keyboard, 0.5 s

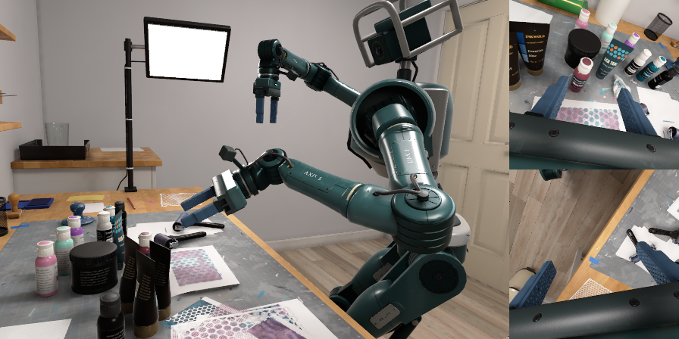R 39 8 1070, 0 100 0, -38 0 -92, 110. L -132 205 682, -87 49 -11, -21 -16 96, 67. Camera 344, 1 16 99, 100 -4 0

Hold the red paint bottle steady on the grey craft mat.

L> a15 f40 s3 k11 q7 j9 x3
